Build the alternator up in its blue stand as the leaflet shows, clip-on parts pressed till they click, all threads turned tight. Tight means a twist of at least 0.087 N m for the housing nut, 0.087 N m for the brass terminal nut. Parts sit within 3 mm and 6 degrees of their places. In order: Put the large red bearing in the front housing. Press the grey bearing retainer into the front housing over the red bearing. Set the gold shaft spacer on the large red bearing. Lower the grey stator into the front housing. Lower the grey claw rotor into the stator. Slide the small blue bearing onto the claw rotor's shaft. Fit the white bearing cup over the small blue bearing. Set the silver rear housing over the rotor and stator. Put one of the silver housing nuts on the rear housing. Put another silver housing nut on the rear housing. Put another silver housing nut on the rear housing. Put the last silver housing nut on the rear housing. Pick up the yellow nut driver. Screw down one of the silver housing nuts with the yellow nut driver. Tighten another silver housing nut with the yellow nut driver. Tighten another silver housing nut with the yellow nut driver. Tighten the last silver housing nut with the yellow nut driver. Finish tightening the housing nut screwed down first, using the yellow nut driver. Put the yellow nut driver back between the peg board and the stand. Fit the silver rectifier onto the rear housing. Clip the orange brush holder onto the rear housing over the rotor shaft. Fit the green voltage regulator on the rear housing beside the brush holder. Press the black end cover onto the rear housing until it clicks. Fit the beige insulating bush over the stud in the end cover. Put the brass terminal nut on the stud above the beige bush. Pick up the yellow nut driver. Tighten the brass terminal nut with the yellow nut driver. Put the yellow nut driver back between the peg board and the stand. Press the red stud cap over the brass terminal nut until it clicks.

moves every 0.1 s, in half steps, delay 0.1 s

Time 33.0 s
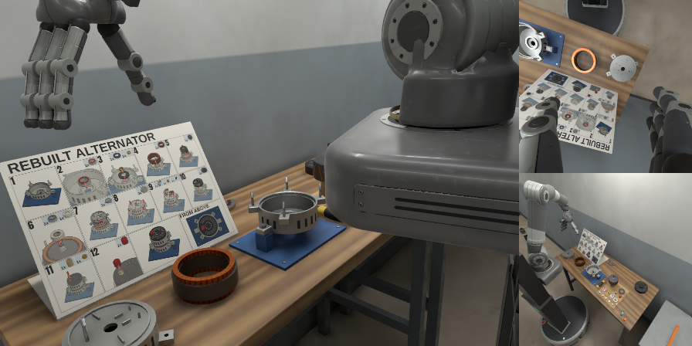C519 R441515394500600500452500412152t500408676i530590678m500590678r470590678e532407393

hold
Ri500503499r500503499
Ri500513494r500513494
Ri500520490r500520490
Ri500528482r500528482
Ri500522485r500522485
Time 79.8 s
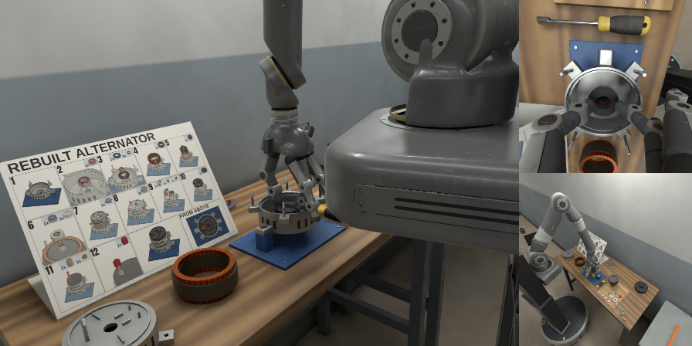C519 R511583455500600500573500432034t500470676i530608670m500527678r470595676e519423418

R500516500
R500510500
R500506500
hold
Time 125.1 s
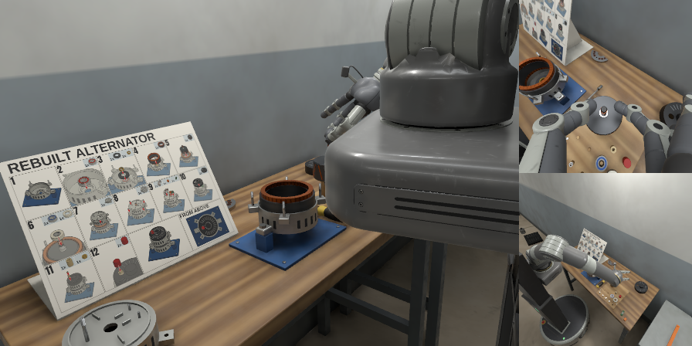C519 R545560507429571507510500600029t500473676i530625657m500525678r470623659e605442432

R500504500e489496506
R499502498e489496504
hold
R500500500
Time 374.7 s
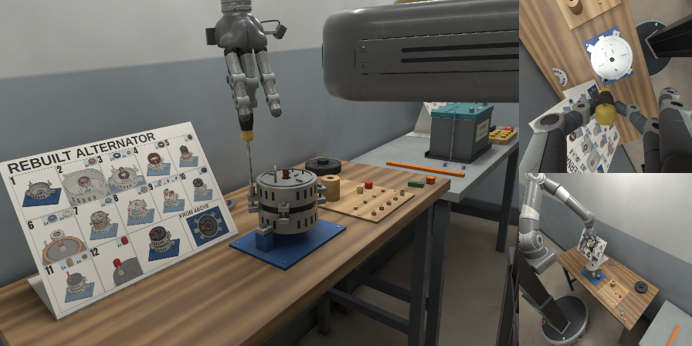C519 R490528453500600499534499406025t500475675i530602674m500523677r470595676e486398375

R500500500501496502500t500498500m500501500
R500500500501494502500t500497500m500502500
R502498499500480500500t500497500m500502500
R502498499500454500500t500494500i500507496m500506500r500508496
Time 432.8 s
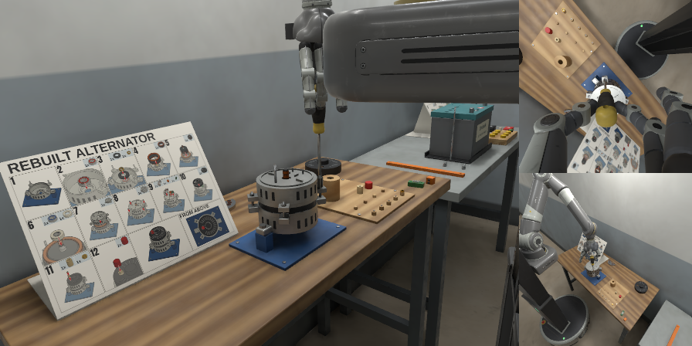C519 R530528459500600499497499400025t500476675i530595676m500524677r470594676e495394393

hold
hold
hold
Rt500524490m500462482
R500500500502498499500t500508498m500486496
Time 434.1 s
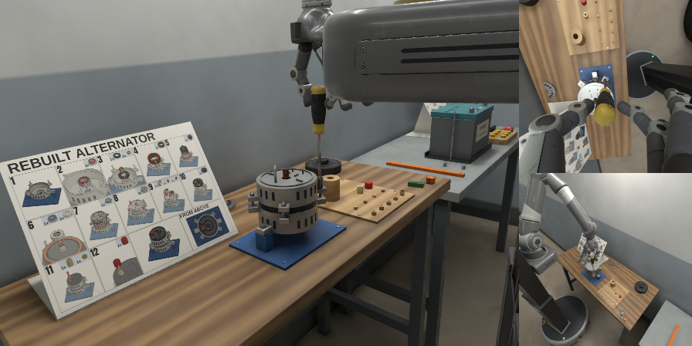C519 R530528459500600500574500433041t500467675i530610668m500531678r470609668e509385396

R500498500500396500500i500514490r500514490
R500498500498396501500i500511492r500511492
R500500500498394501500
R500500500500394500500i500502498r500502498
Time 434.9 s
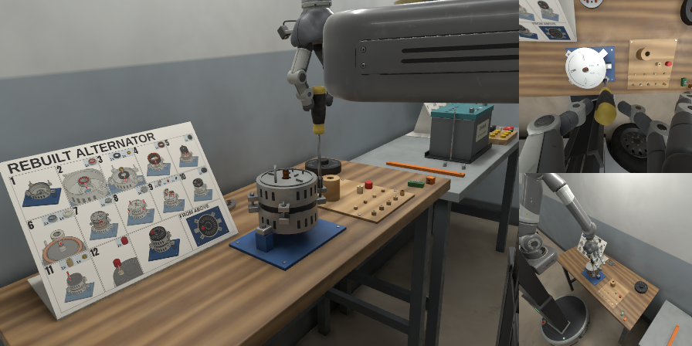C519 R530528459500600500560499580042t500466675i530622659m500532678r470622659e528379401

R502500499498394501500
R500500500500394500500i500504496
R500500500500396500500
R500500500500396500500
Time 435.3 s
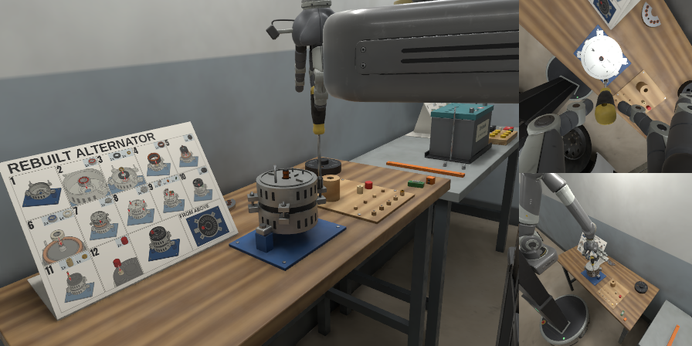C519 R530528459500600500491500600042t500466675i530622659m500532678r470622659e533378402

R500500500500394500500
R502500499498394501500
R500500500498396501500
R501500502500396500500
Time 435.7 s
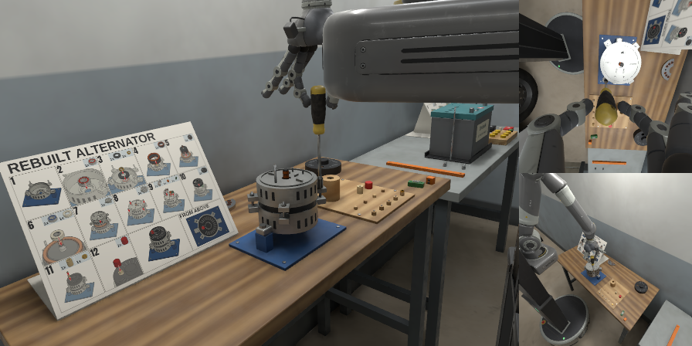C519 R530528459500600500415500552042t500466675i530622659m500532678r470622659e540377404

R500500500500394500500
R500498500500394500500
R500498500500394500500
R500500500500394500500
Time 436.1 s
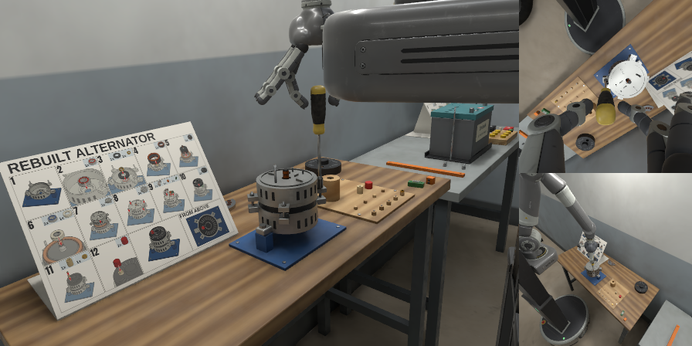C519 R530527459500600500402500482042t500466675i530622659m500532678r470622659e544377405

R500502500500396500500
R500500500498396501500
R500500500498394501500
R500500500500396500500
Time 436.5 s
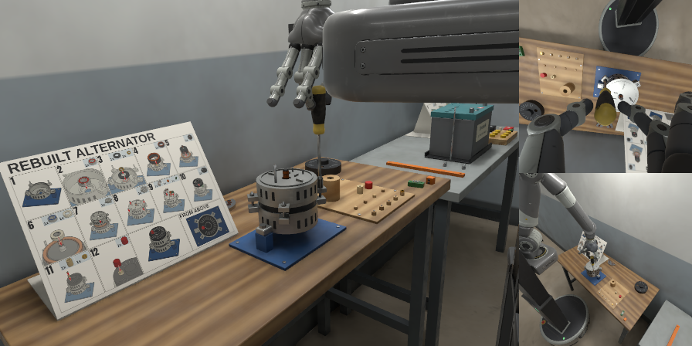C519 R530528459500600500447500415042t500466675i530622659m500532678r470622659e548377407

R500500500500410500500
R502500499500432500500
R500500500501462502500e516500505
R500500500
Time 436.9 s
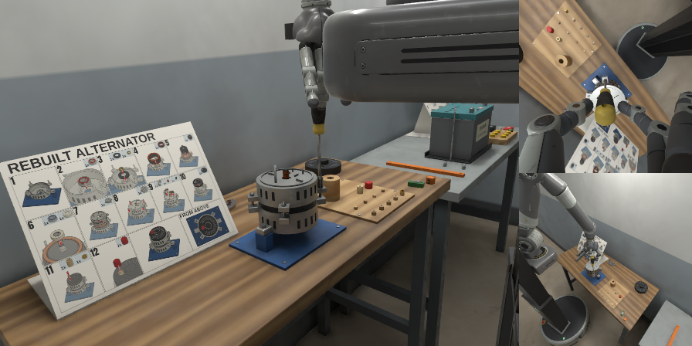C519 R530528459500600500507500400042t500466675i530622659m500532678r470622659e552377408

R500500500500500500500
hold
Rt500503500i500503497m500496500r500502498
Rt500511500m500488500
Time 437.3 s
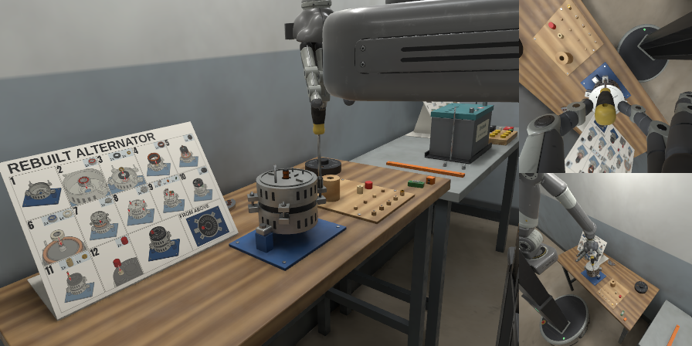C519 R530528459500600500509500400042t500466675i530622659m500532678r470622659e554377408

R500500500500502500500
R500500500500506500500t500504499i500502498m500494498
R500500500500510500500t500513495i500500499m500479491r500500499
R500500500500528500500t500524489i500497502m500461480r500497502
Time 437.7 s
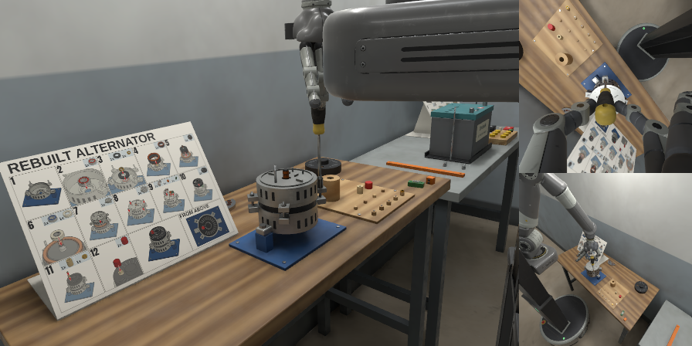C519 R530528459500600500504500400028t500473675i530620661m500524677r470621661e553377408

R500500500500552500500t500532485i500494504m500454474r500494505
R500498500500572500500i500494504r500494504
R500498500500586500500i500496503m500454474r500496503
R500498500500590500500r500496503
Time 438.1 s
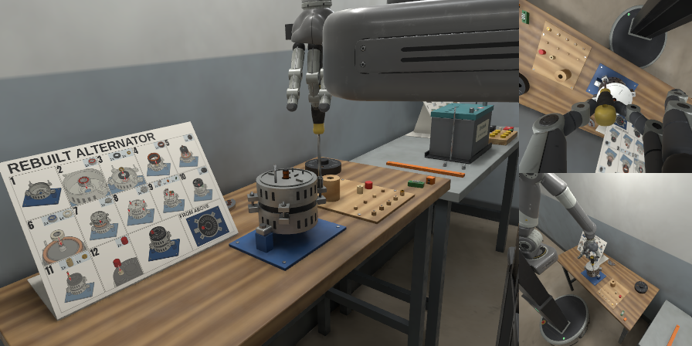C519 R530528459500600500461500408025t500475674i530609670m500523677r470612667e551377408

R500498500500590500500i500501499r500493504
R500498500500590500500i500501499r500496502
R500498500500590500500
R500498500499592498500r500495503
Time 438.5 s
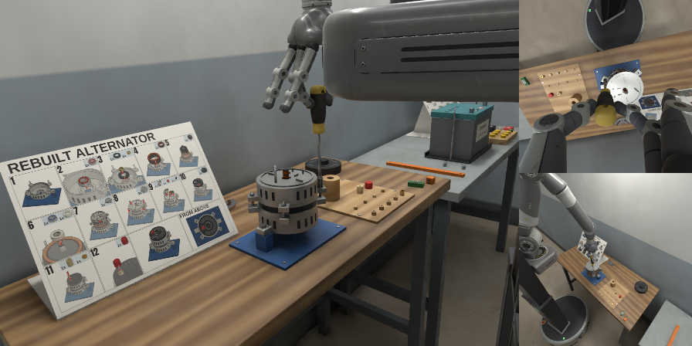C519 R530528459499600500407499463025t500475674i530604673m500523677r470607671e546377406

R500498500499590498500r500493504
R500498500500576500500
R501498497500560500500
R501498497500534500500i500504497r500497501
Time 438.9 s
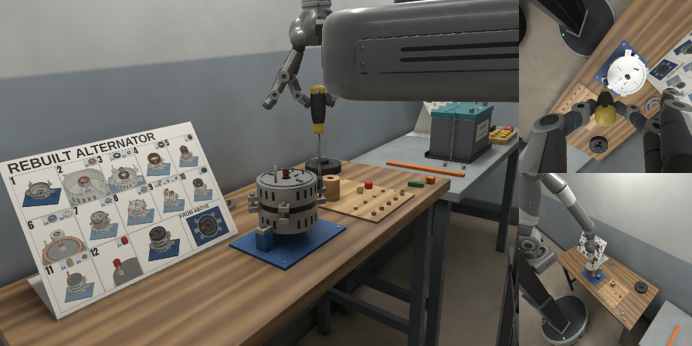C519 R530528459500600500402500522025t500475674i530604673m500523677r470600674e543377405

R500498500
Rr500497501
Rr500497501
hold
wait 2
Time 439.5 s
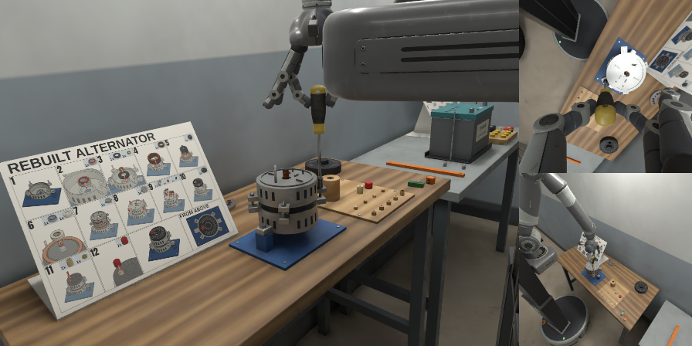C519 R530528459499600500403500526025t500475674i530602674m500523677r470595676e543377405

R500496500
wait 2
R502496499499548498500
R502496499499592498500
R499496498502604499500
R499496498502596499500
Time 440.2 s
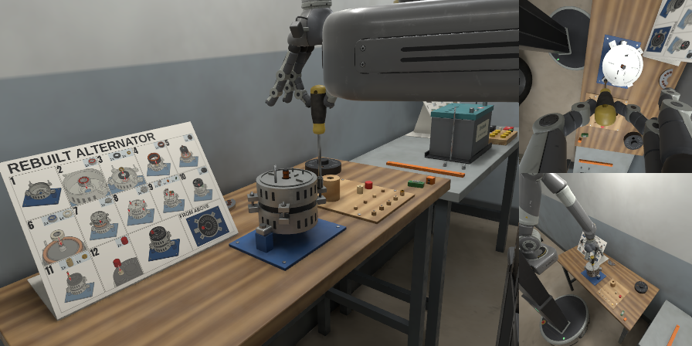C519 R530528459500600500431500572025t500475674i530602674m500523677r470595676e540377404

R500496500500560500500
hold
hold
R502496499500502500500
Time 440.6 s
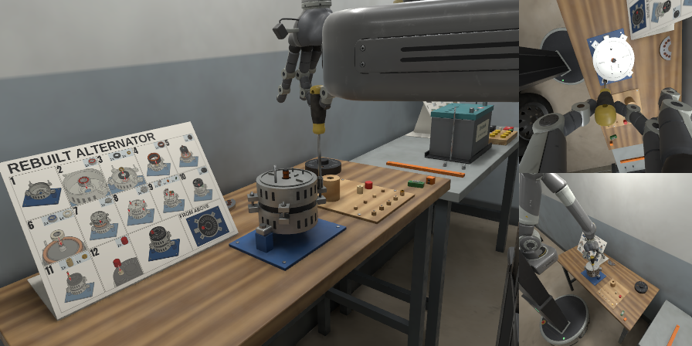C519 R530528459500600500452500587025t500475674i530602674m500523677r470595676e538377404

R501496497500508500500
R500496500500528500500
R500496500499550498500
R500496500499562498500
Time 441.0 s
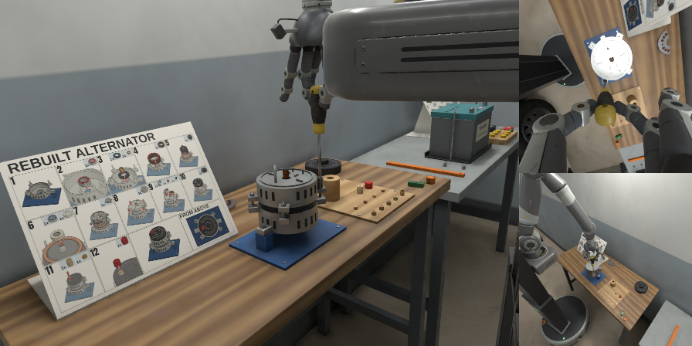C519 R530528459500600500470500595025t500475674i530602674m500523677r470595676e537377403

R499496498500560500500
R501496497500538500500
hold
hold
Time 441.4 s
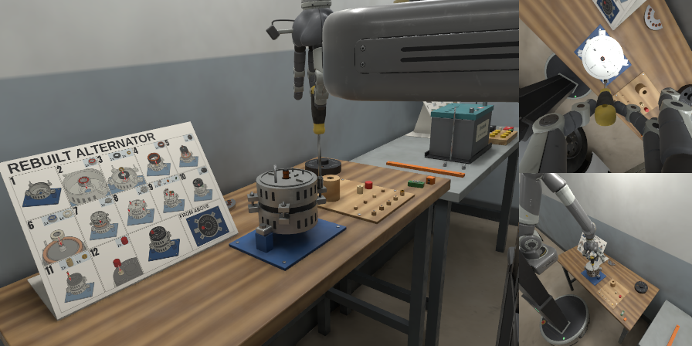C519 R530528459500600500497500600025t500475674i530602674m500523677r470595676e535377403

R500496500
hold
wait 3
R500494500498482501500
R500494500498466501500
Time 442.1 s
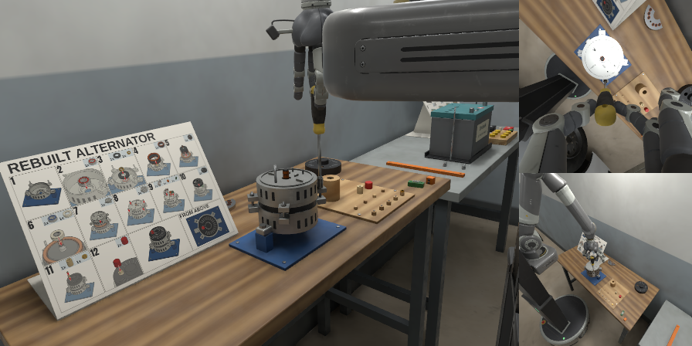C519 R530528459500600500494500600025t500475674i530602674m500523677r470595676e535377403

R502494499500476500500
R501498497
hold
hold
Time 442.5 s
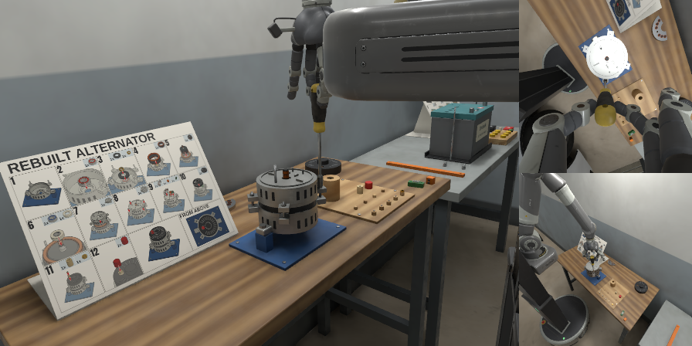C519 R530527459500600500479500598025t500475674i530602674m500523677r470595676e536377403

hold
hold
R499500498
R499502498
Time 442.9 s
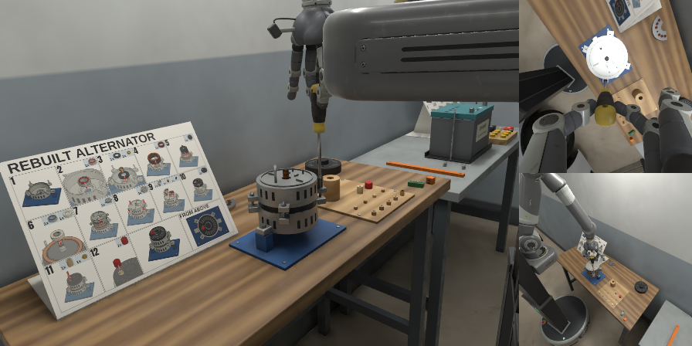C519 R530527459500600500479500598025t500475674i530602674m500523677r470595676e536377403

hold
hold
hold
R500496500
R500490500
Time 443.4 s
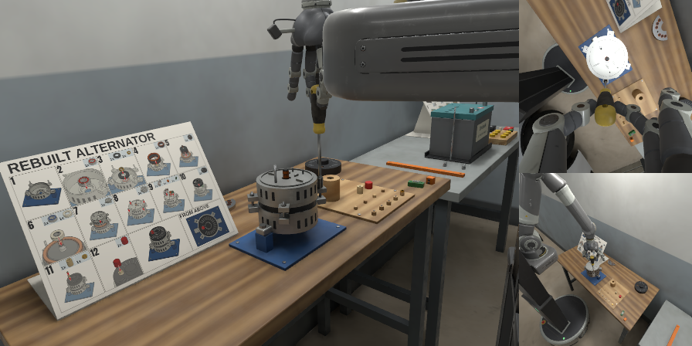C519 R530528459500600500479500598025t500475674i530602674m500523677r470595676e536377403

R500478500
R500466500500498500500
R496458506500494500500
R487454513500486500500
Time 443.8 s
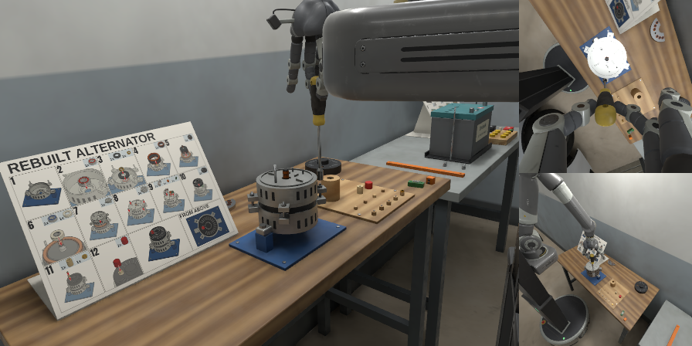C519 R529522459500600500478500598025t500475674i530601674m500523677r470595676e538375399

R474458523500474500500
R461466534500462500500
R450480541499450498500
R446494547499444498500
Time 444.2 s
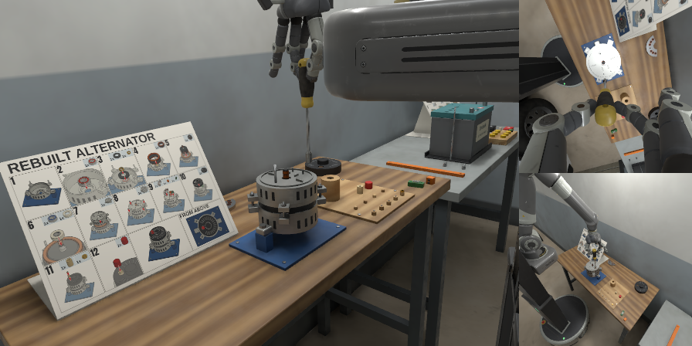C519 R521513466500600501450500587025t500475674i530601674m500523677r470595676e538375398

R451506543500450500500
R462514533501460502500
R477518520501474502500
R487520511501488502500
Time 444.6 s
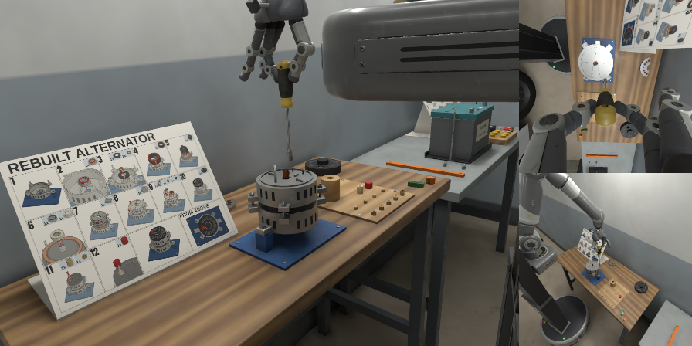C519 R513515474500600500427500568025t500475674i530601674m500523677r470595676e535378404

R496514506
R500508500500498500500
hold
R500500500
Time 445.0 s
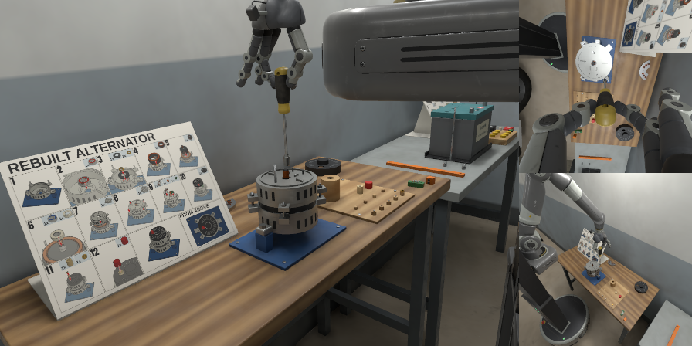C519 R512518475500600500424500565025t500475674i530601674m500523677r470595676e533380407

hold
hold
hold
R477510506497456490500
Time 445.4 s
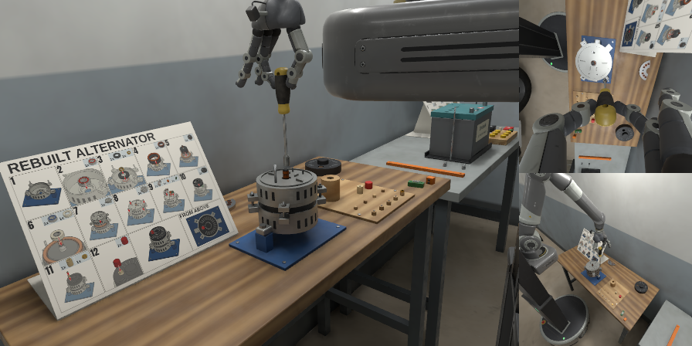C519 R512518475500600500424500565025t500475674i530601674m500523677r470595676e533380407

R456520512492416482500
R445530518490440476500
R447536513493480473500
R459542505494498475500
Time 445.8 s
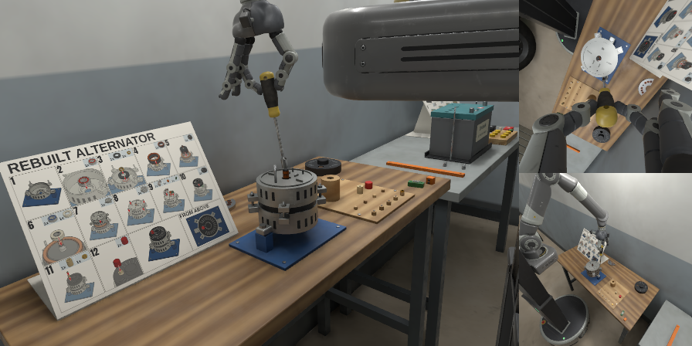C519 R502521478514599497406514529024t500476673i530601674m500524677r470595676e525385413

R472548503496502480500
R492546501496502489500
R497514503
R505504496
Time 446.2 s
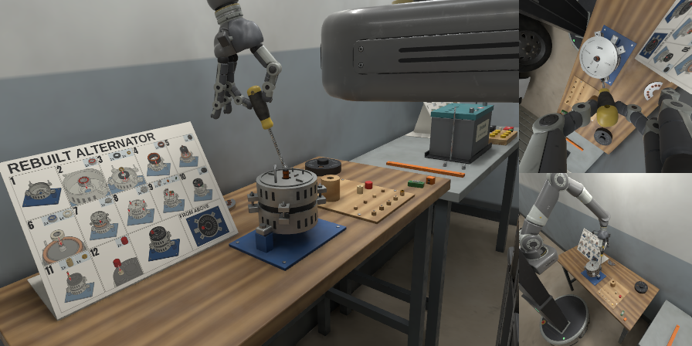C519 R497528479526596494408527529025t500476673i530601674m500524677r470595676e513394418

R507504496
R508504499
R512504498
R523502493502500508500
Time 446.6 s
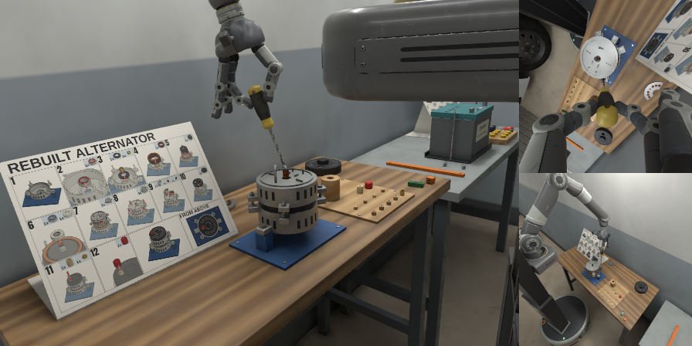C519 R498528479526596495408526529025t500476673i530601674m500524677r470595676e513394418

R535500491503500516500
R545500490504500520500
R547502489505500522500
R544506488505502522500
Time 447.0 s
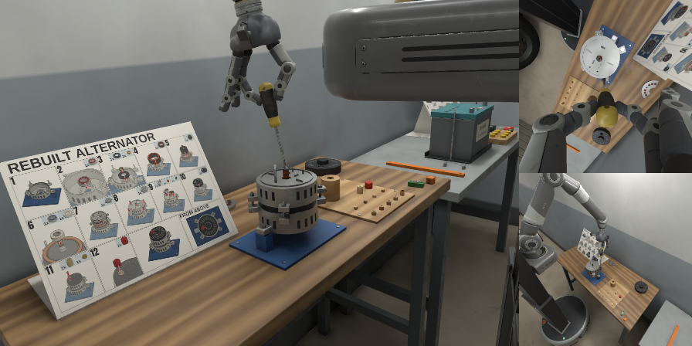C519 R504526477514599498405514529025t500476673i530601674m500524677r470595676e521388416

R541508489504502520500
R529510493502500514500
R516512497501500508500
R506512498499502504500
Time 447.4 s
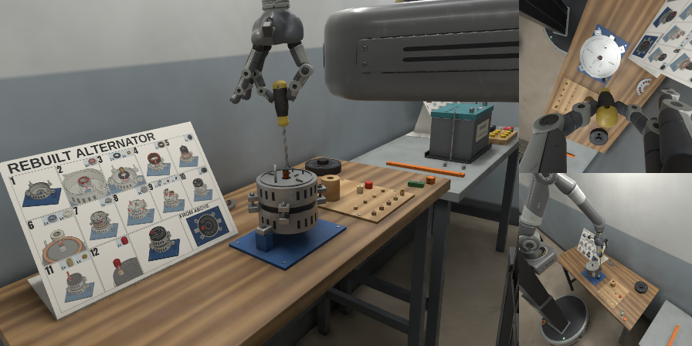C519 R511526476500600501404500529025t500476673i530601674m500524677r470595676e533383414

hold
R501512497
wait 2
R501508497
R501504497
R500494500
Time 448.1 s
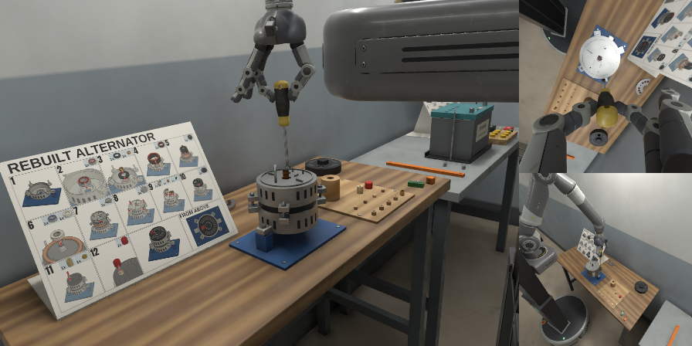C519 R511526475499600501405499530025t500476673i530601674m500524677r470595676e534382413

R500484500
R500472500
R499468498
R497474499
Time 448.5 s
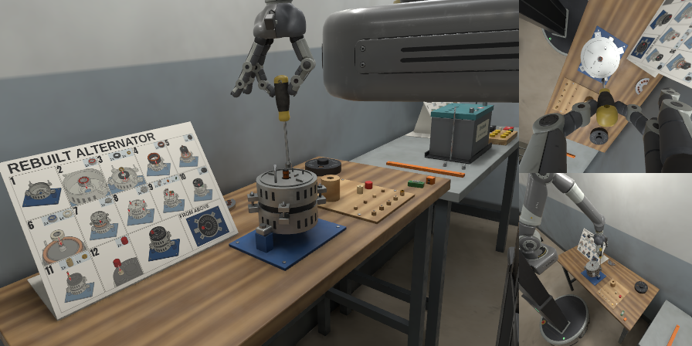C519 R511521475499600501405499530025t500476673i530601674m500524677r470595676e536380410

R498484501
R500492500
hold
hold
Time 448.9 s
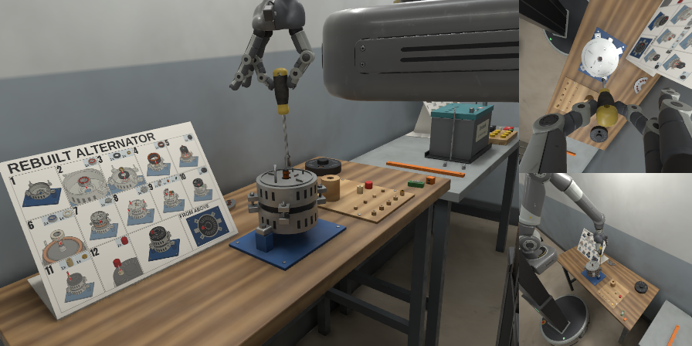C519 R511519475499600501405499530025t500476673i530601674m500524677r470595676e536380409

hold
hold
hold
R480508504498502494500
R463518508498504486500
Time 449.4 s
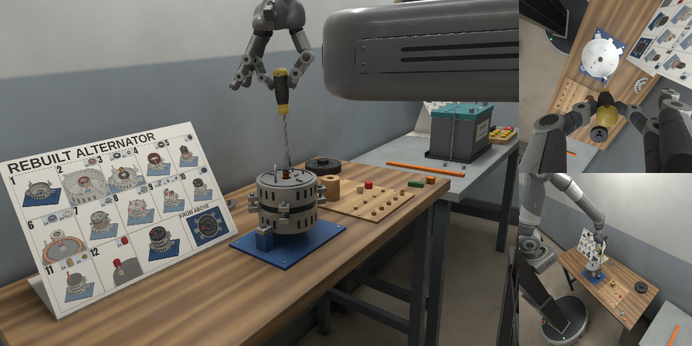C519 R510519475501600500405501531025t500476673i530601674m500524677r470595676e534381410

R451528512495502478500
R449534512494500475500
R459542509494500477500
R472546505496500480500
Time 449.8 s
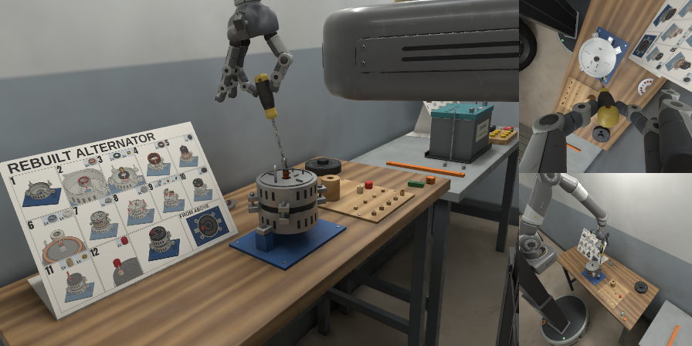C519 R500525477518598496407518531025t500477673i530601674m500524677r470595676e520389416

R483522506499500490500
R496508499
R504502499
R504500501
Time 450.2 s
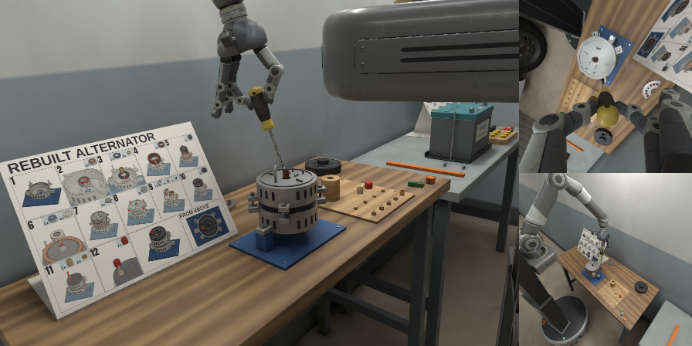C519 R498529478522597496408523531025t500476673i530601674m500524677r470595676e515393418

R506500500
R510500497
R519498494502500508500
R529496493503500516500
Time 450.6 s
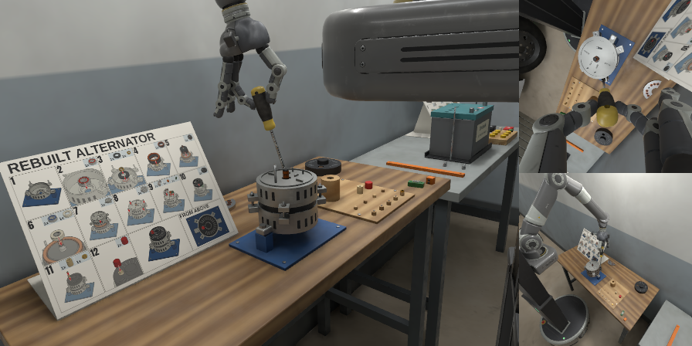C519 R499528478521598496407521531025t500476673i530601674m500524677r470595676e516392418

R541496489504500520500
R544496488505500522500
R542498486505500522500
R537502490507500521500
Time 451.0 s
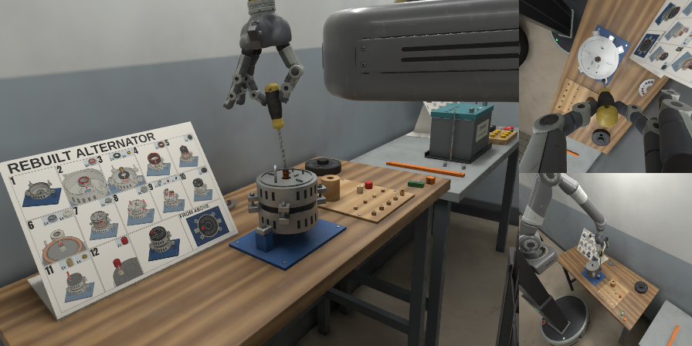C519 R508527475504600501405503532025t500476673i530601674m500524677r470595676e531384414

R525504494505500515500
R513504496501500508500
R504504499
R500504500
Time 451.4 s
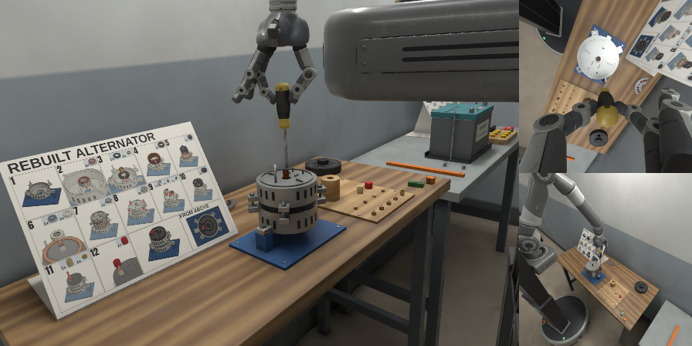C519 R512527475496600503405495532025t500476673i530601674m500524677r470595676e536382414

R500504500500500500500
R500504500
hold
R498502501
R498498501
